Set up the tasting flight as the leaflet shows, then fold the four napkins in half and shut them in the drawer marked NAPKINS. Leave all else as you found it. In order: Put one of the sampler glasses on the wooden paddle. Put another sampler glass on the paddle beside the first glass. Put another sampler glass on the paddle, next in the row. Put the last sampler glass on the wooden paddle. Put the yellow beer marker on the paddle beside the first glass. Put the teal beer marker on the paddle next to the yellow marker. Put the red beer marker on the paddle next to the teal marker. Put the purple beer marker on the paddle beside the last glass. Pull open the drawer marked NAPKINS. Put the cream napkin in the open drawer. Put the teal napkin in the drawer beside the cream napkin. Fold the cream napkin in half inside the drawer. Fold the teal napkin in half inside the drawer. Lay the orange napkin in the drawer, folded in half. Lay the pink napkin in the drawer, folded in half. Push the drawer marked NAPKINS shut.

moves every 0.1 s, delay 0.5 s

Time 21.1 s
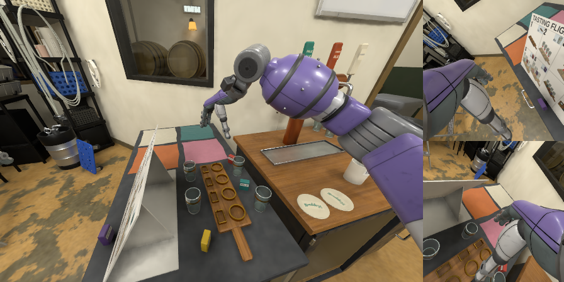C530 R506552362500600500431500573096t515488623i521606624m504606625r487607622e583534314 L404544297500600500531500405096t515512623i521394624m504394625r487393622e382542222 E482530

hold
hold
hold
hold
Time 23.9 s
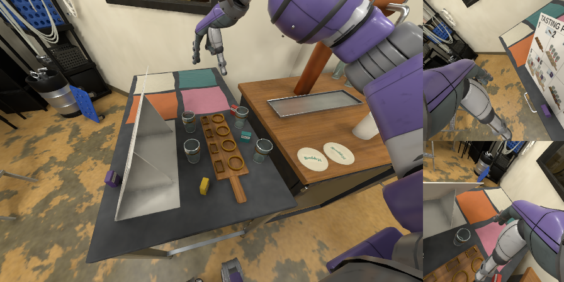C549 R502546365500600500429500571096t515488623i523604625m506606625r490540571e581528320 L402539297500600500534500406096t515512623i521394624m504394625r487393622e382536221 E480550

R487526505t500505500i501501499m500495500
R483532506t500503500i501503498m500497500
R481535506i501504498
R481535506t500505501i500507498m500498500
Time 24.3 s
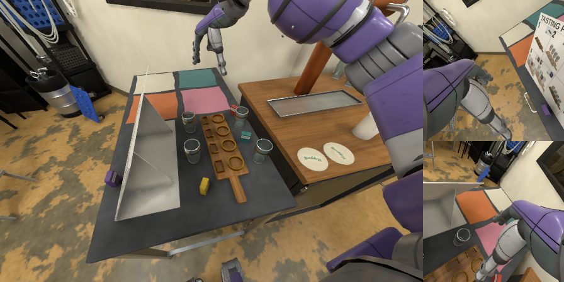C549 R501547365500600500429500571095t515491624i523598627m506603625r490540566e581529320 L402539297500600500534500406096t515512623i521394624m504394625r487393622e382536221 E480550

R481535505t500513501i500502499m500494500r500500498
R482535506t500499500i500503498m501500500r501500500
R482534506i500502498e486512503
R482535506500499500500i501505498m500503500r500500501e486512502
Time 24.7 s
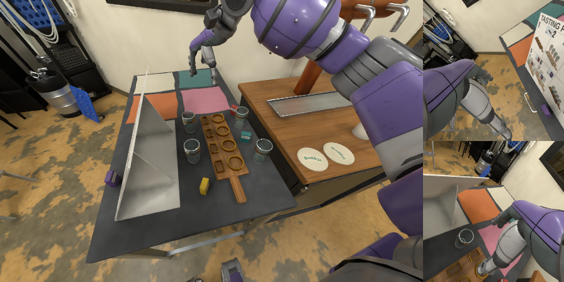C549 R496558367500600500429500571084t515497624i524595627m506597625r490540566e578533321 L402539297500600500534500406096t515512623i521394624m504394625r487393622e382536221 E480550

R482535506
R482533505
R486526504i500505498
R490519503t500509501i500504499m500495500r500500499
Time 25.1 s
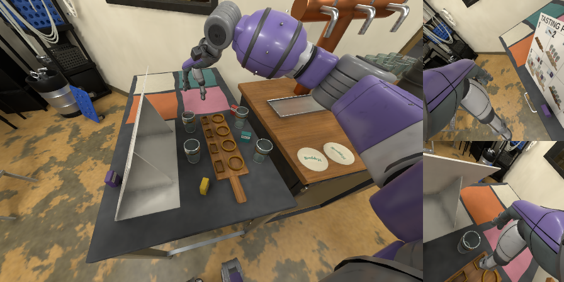C549 R488572370500600499429500571076t515503625i523595627m506594625r490540565e573540322 L402539297500600500534500406096t515512623i521394624m504394625r487393622e382536221 E480550

R496509502t500520501i500499500m500490500r500500497
Rt501528499i499494501m500487499
R500500500t500492499i500506498m500504500r500500501
Ri501508497m500509500
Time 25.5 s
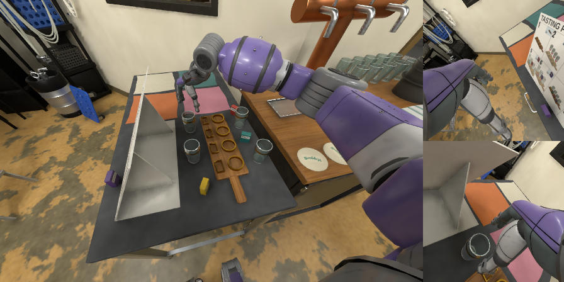C549 R480587372500600499429501570082t515498625i524595627m506595625r490540566e566545323 L402539297500600500534500406096t515512623i521394624m504394625r487393622e383536221 E480550

Ri501510497
Rt500491499i501503498m500504500
R500502500t500495500i500503498m500504500
R500505500i500504498
